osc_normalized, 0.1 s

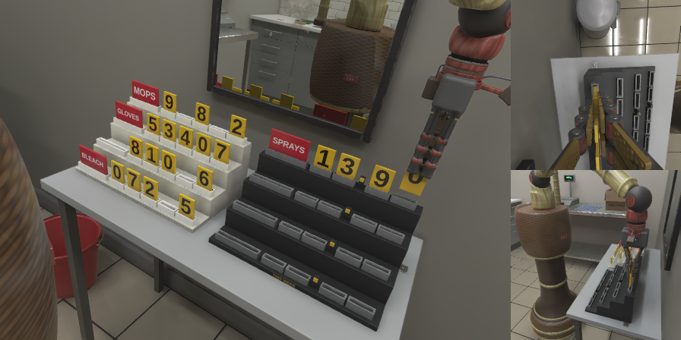R 808 -226 994, 0 1 -100, -96 -27 -1, 5. Base. Camera 131 -399 1272, 65 58 -49, 71 -69 13

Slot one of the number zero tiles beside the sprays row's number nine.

[0.002, -0.001, -0.001, 0.000, 0.000, 0.000, 1.00, 0.000, 0.000, 0.000]
